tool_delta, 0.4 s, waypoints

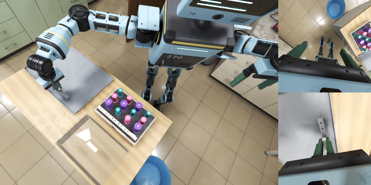R -360 746 391, 0 100 0, -62 0 -78, 11. L 475 408 277, 0 100 0, -100 0 1, 110. Base. Camera 1692, 12 88 46, 99 -13 0

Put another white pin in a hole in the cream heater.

R505500429500500500489 L500500500
